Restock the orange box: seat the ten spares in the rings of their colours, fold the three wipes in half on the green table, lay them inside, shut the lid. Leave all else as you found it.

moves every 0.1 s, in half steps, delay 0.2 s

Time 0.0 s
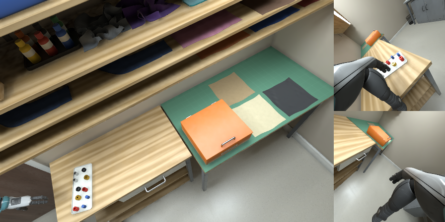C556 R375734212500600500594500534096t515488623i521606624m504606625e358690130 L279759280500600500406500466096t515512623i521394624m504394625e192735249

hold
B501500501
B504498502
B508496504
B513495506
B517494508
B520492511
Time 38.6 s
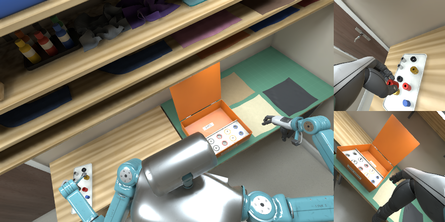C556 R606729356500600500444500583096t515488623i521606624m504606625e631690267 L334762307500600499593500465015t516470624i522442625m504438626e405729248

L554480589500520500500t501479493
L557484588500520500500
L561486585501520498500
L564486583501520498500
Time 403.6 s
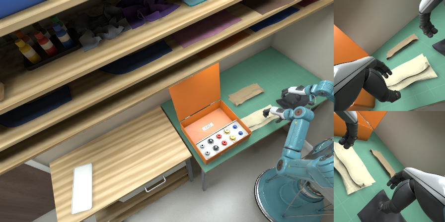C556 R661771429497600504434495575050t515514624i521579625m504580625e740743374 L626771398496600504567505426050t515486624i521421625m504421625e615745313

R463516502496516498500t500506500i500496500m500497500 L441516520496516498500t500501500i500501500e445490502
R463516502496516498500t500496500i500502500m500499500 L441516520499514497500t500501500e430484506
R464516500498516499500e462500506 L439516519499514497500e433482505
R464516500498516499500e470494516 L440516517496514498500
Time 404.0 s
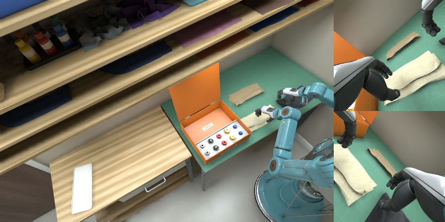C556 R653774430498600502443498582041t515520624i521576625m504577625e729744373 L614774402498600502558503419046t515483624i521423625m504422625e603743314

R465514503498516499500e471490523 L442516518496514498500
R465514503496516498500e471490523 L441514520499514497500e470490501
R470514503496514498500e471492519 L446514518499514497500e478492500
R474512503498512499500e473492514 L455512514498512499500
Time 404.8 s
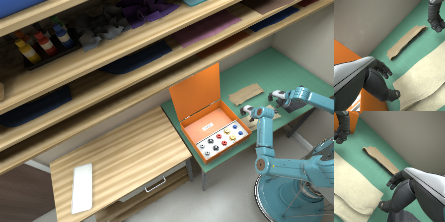C556 R642780430500600499459501591047t515516624i521578625m504578625e718742379 L594779408501600499544499410047t515484624i521423625m504422625e591738315

R500500500500500500500
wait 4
L502502501
hold
R502500501
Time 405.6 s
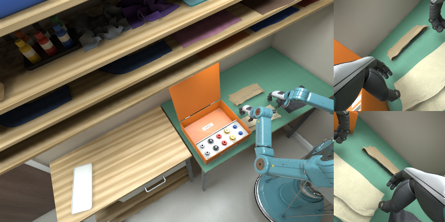C556 R641780430500600499460501592047t515516624i521578625m504578625e718741379 L593780408500600499544499410047t515484624i521423625m504422625e590738315

hold
hold
hold
R500506500t500504500i500496500m500496500e501498507
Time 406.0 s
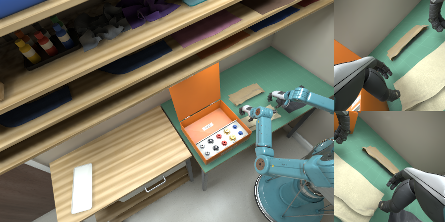C556 R641780430500600499460501592047t515516624i521578625m504578625e718741379 L594780408500600499544499410047t515484624i521423625m504422625e590738315

R499514502498498499500t500506500i500497500m500499500e505494513
R499524502t500502500i500499500m500499500e507492517
R499530502498498499500t500502500i500499500m500499500e505494512
R499528502498498499500t501509498i500493499m500496499
R501524503t500501500i500499500m500500501
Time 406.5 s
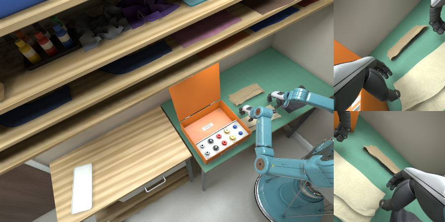C556 R641783431501600498459502591040t515520624i521575625m504576625e719740382 L594780408500600499544499410047t515484624i521423625m504422625e590738315

R500518500498500499500t500507499i500496500m500498500
R500514500t499495501i500502501m500500501
hold
hold
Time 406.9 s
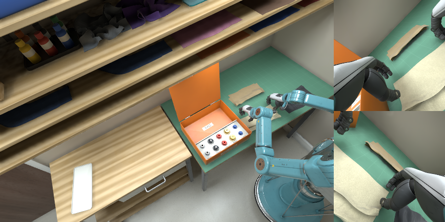C556 R641788431502600497459504591034t516524623i521572625m504574625e719740382 L594780408500600499544499410047t515484624i521423625m504422625e590738315

hold
hold
R500504500
R500508500
R499508497
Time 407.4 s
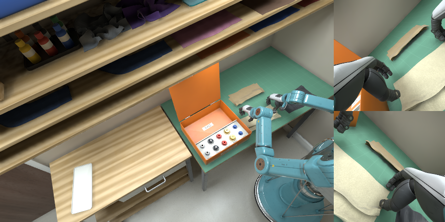C556 R641789431502600497459504591038t515520624i521573626m504574626e719740382 L594780408500600499544499410047t515484624i521423625m504422625e590738315

R499508497
R500510500
R500510500
R500510500 L500500500
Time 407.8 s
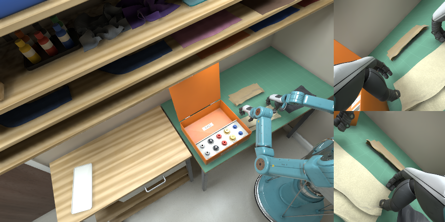C556 R641790430502600497459504591038t515520624i521573626m504574626e718740381 L594780408500600499544499410047t515484624i521423625m504422625e590738315

R503510499m500501500
Ri501502500
hold
Ri501503500
R501510498m500502500
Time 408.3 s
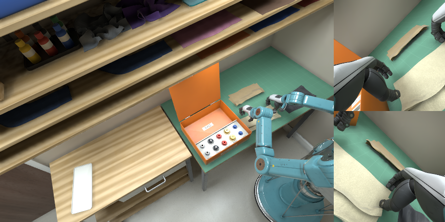C556 R641791431501600497459503591038t515520624i521572625m504573625e719741381 L594780408500600499544499410047t515484624i521423625m504422625e590738315

hold
Ri500503501m500502501
Rt501501500
Rt500505500i500497501m500496501
R502510496
R503510495i500496500m500495500
R504510491t500504500i500494500m500494500
R505510489t500504500
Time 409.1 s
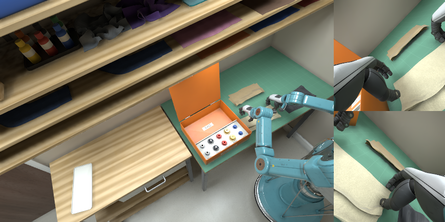C556 R641790431501600498459502591032t515524624i521571626m504571626e718741381 L594780408500600499544499410047t515484624i521423625m504422625e590738315

Rt500504500m500495500
R506512492t500504500i500491499m500494500
R507512490t500504500m500494500
Rt500504500i500490499m500494500
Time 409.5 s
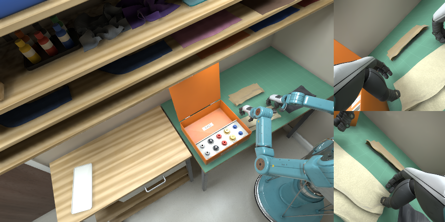C556 R641790431500600498459502591024t515528624i521571626m504564626e719741381 L594780408500600499544499410047t515484624i521423625m504422625e590738315

R505512489t500503500i500491499m500494500
R505512489t500503500i500490499m500494500
R506514487t500504500i500490498m500494499
Rt500504500i500489498m500494499
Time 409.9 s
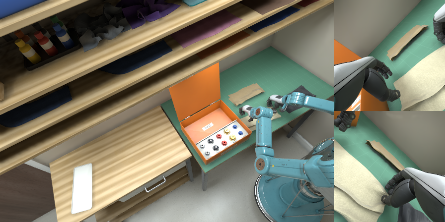C556 R641790430500600498459502591014t515532624i521567627m504556626e719741380 L594780408500600499544499410047t515484624i521423625m504422625e590738315

R506512492t500504500i500489499m500494500
Rt500504500m500495500
Rt500504500i500490499m500495500
Rt499504500i500488498
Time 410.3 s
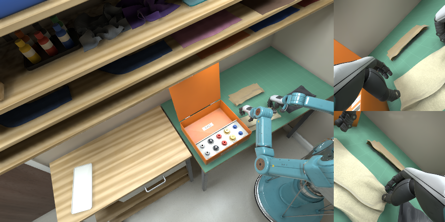C556 R642790429500600498459502591004t516537624i522562627m504550626e720741380 L594780408500600499544499410047t515484624i521423625m504422625e590738315

Rt499505500i499487498
Rt499506500i499488497
Rt500506500i499491498
Rt501512496i499488496m501494497
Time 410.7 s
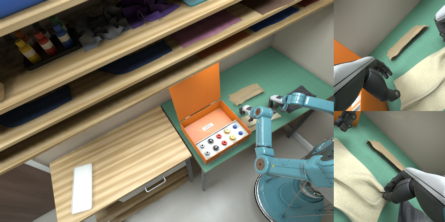C556 R642790429501600498459502591000t515538626i522555627m504549627e720741380 L594780408500600499544499410047t515484624i521423625m504422625e590738315

Rt502521491i498482493m501491495
Rt503528487i497478490m501489493
R503510495
R503508495i495482492
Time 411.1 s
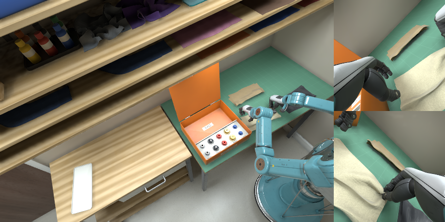C556 R642790429501600498459503591000t516538626i524551626m504550627e720741380 L594780408500600499544499410047t515484624i521423625m504422625e590738315

R504508495t503528488m502489494
hold
Ri498480491m503490495
hold
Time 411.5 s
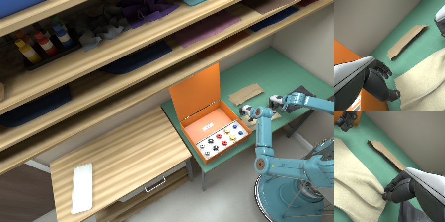C556 R642790429501600497459503591000t514538625i521552626m502549626e719741380 L594780408500600499544499410047t515484624i521423625m504422625e590738315

hold
R503498499500500500500
R507496499
R507488499
R504480500503498499500
R502476501504498500500
R500474500
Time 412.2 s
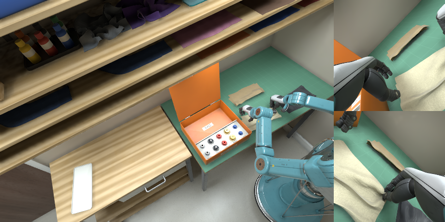C556 R643788429501600497459503591000t514538625i521552626m502548626e721741380 L594780408500600499544499410047t515484624i521423625m504422625e590738315

R501476498
R502476496
R503476495
R503476495
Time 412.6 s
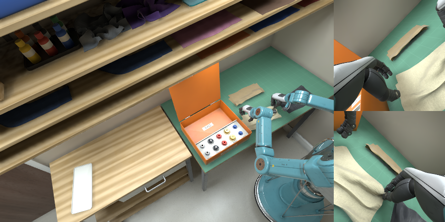C556 R643783428501600499458501591000t514538625i521552626m502548626e721741381 L594780408500600499544499410047t515484624i521423625m504422625e590738315

R501478494
R500482496
R500488496
R500492496
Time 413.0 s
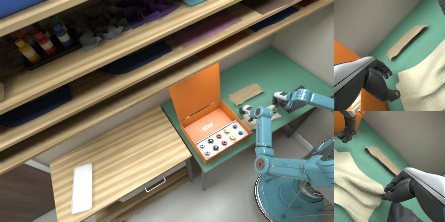C556 R643778427501600499458501591000t514538625i521552626m502548626e722741381 L594780408500600499544499410047t515484624i521423625m504422625e590738315

R501496498
R500498500
hold
hold
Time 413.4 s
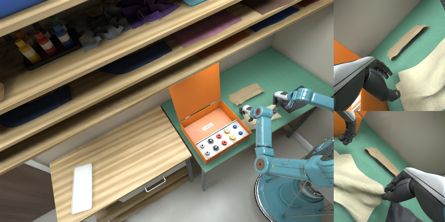C556 R643777427501600499458501591000t514538625i521552626m502548626e722741381 L594780408500600499544499410047t515484624i521423625m504422625e590738315

L502500505500508500500t500499500i500501500m500501500
L504500511500518500500t500495500i500505500m500505500
L504502515500526500500
L506504519502534501500t500495500i500505500m500505500
L509504522502538501500t499500500i500501500m500499500
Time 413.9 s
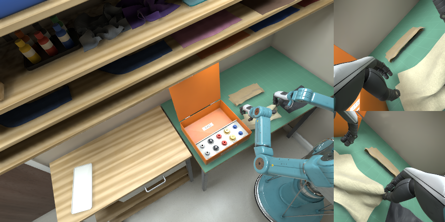C556 R643777427501600499458501591000t514538625i521552626m502548626e722741381 L594780410500600499533499406039t515481624i521426625m504426625e588737316

L511504523500538500500t500494499i500504499m500502500
L511504523501538498500t500499500i500501500
L514508522501538498500t500496500i500503500m500502500
L516510521500536500500t501489498i500507499m500503499
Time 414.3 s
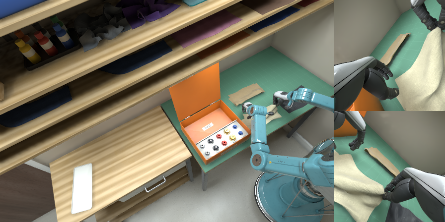C556 R643777427501600499458501591000t514538625i521552626m502548626e722741381 L596781415500600499510499400033t515477624i521430625m504427625e586734319

L518512522500536500500t500498500i500501500m500501500
L518514522500538500500t500503500i500497500
L517516520500536500500
L512520512500528500500
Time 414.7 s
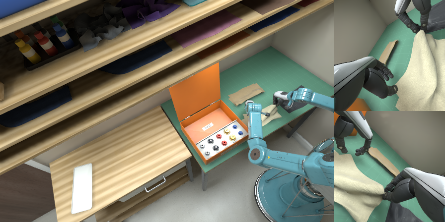C556 R643777427501600499458501591000t514538625i521552626m502548626e722741381 L599783419500600499483499401025t516472624i521433625m504430625e584730324

L506522505500518500500
L501520503
L500516500500504500500
hold
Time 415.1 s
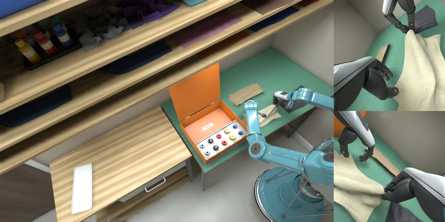C556 R643777427501600499458501591000t514538625i521552626m502548626e722741381 L601788422499600499465499406032t515476624i521429625m504429625e585728330

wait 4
L498500499
hold
hold
hold
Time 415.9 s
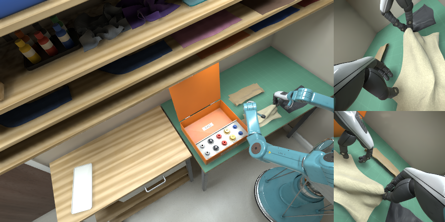C556 R643777427501600499458501591000t514538625i521552626m502548626e722741381 L601789421499600499464499407032t515477624i521429625m504429625e585728330

L500502500
L500506500
L500508500
L500508500
L500508500
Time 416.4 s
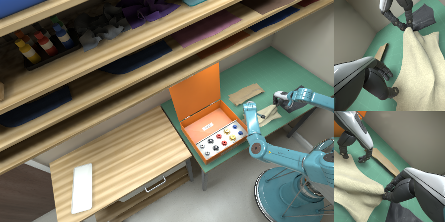C556 R643777427501600499458501591000t514538625i521552626m502548626e722741381 L601789421499600499465499406032t515477624i521429625m504429625e585728330

L500510500
L500510500
L500510500
Lt500500501i500500501
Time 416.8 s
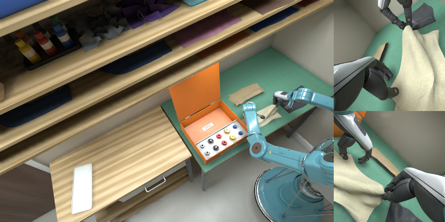C556 R643777427501600499458501591000t514538625i521552626m502548626e722741381 L601791421499600499465499407032t515477624i521430625m504429625e586728330

Li500499501
hold
Lt500499500
hold
Lt500499500i500498500
Lt500498500
Li500497500
R499496502 L499510497
R499492502
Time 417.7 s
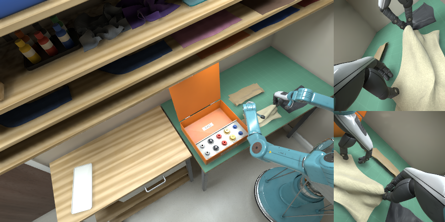C556 R643777427501600499458501591000t514538625i521552626m502548626e722741381 L601790422499600499465499407032t515477625i521430625m504429625e586728331

R497486501 L501508498i499498501
R497484501
R497482501
R497482501 Li500498500
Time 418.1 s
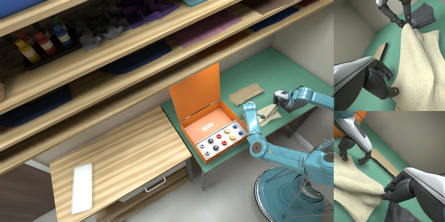C556 R643774427501600499458501591000t514538625i521552626m502548626e721741382 L601790422499600499464499407033t515477625i521430626m504429625e586728331

R497480501501500503500
R497480501
R497482501500502500500
R497482501 Lt500498499i500499500
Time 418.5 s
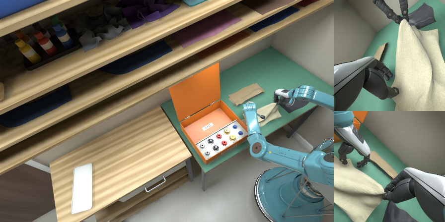C556 R643770427500600500458500591000t514538625i521552626m502548626e721740382 L601790422499600499464499407033t515477625i521429625m504429625e586728330

R499484502
R499486502 Li501500500
R499488502
R499490502
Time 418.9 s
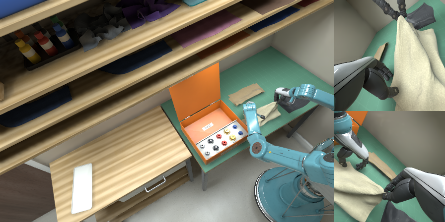C556 R642767427500600500459500591000t514538625i521552626m502548626e719740383 L601791422499600499464499407031t516475624i521429625m504429625e586728330

Lt499501501
Li500499501
hold
L499510497t498502501
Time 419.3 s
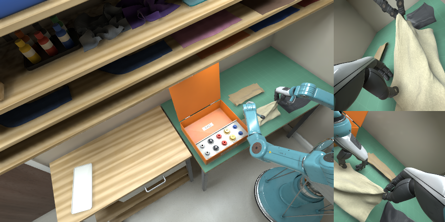C556 R642766427500600500459500591000t514538625i521552626m502548626e719740383 L601791422499600500465499406030t516475624i521430625m504429625e586728330

L499510497
Li500499500
L499508497t498503500
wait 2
Lt497503500
hold
L499510497t497504500i500498500
hold
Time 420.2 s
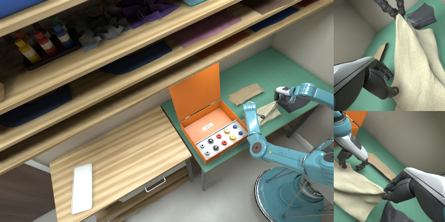C556 R642766427500600500459500591000t515538625i521552626m502547626e719740383 L601790422500600500465499406031t516476624i521430625m504429625e586728331

hold
hold
Li501498501
Lt497504501i501497501
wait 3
L498510495
hold
Li500497500
Lt497505500
hold
hold
R498498504 L497508496
R494496508e499494511 Lt497505501
R491492513e497490519 L497510496
R489490517502500501500e496486522
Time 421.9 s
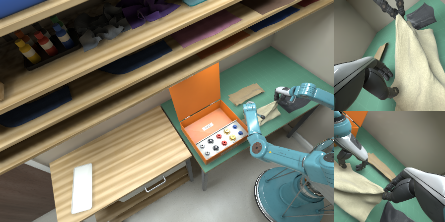C556 R642766427500600500459500591000t515538625i521552626m502547626e719739383 L601791422500600500465500406032t515476624i521429625m504429625e586728330

R487490518e493486523
R485488517e492484525
R485490517 Li500499501
R487488518
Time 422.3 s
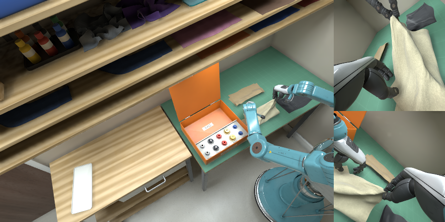C556 R640764430500600501459499591000t515538625i521552626m502547626e717737388 L602791422500600500465500406032t515477624i521429625m504429625e586728331

R485488517
R484490514e489484519 Li500499500
R484490514e493482523
R489492513e495484520
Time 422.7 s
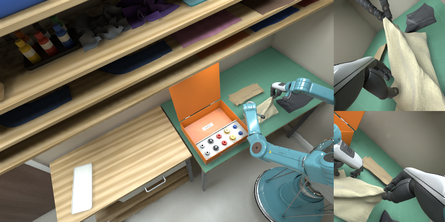C556 R637762433500600500459500591000t515538625i521552626m502547626e714734391 L602790422500600500465500406032t515477624i521429626m504429625e586728331

R491494509e496490513
R494494508e496494507 Lt498505500
hold
R499498502 Li500499500
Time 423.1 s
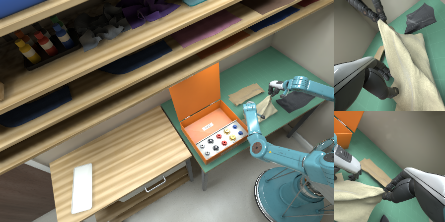C556 R634760436500600501459499591000t515538625i521552626m502547626e713731395 L602790422500600500465500406032t515477624i521429626m504429625e586728331

Li499500500
hold
Lt499505501
hold
hold
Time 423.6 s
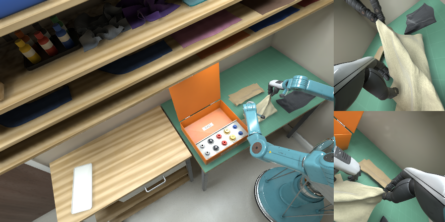C556 R633760436500600501459499591000t515538626i521552626m502547626e712731395 L602790422500600500464500407032t514477624i521429625m504429625e586728331

Li501500500
hold
hold
Lt499505501
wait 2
Li499501500
hold
R498500499
R496500498 Lt499506501
hold
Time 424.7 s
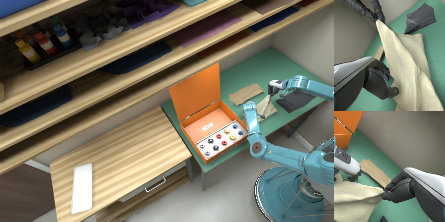C556 R633760436500600501459499591000t515538626i521552626m502547626e712731395 L602790422500600500465500407032t515477625i521429625m504429625e586728331

R497500501
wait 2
Lt500506500
L498510495500506500500
L501510494498518499500i501501499
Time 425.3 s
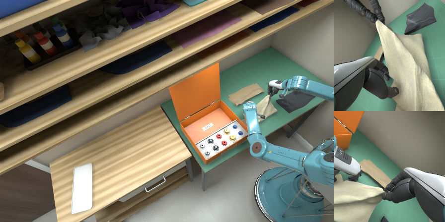C556 R633760436500600501459499591000t515538626i521552626m502547626e712731395 L602790422500600500465500407032t515477625i521430625m504429625e586728331

R500500500 L503510490497528501500
L504510491499532502500i501500500
L502508492500524500500
L499508493498512499500t499504501i500498501
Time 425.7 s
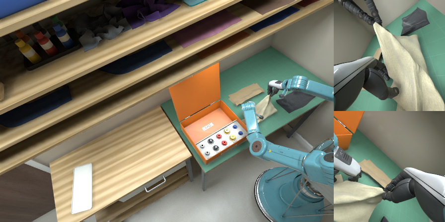C556 R633760436500600501459499591000t515538626i521552626m502547626e712731395 L602791422500600499455499411032t515477624i521431625m504429625e586726332

Lt500497500i499501500m500501500
L498508495500502500500t500492499i499504499m500503500
Lt500492498i500505499
Lt500496499
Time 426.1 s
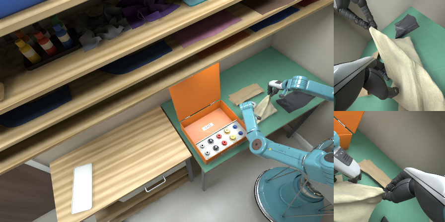C556 R633760436500600501459499591000t515538626i521552626m502547626e712731395 L603791421500600499445499416030t515475624i521430625m504430625e586725334

Lt500498500i500502500
L497508496t501494499i500505499m500503499
L496508494t501486497i500510498m500506499
L495508493t502482494i500513497m500507498
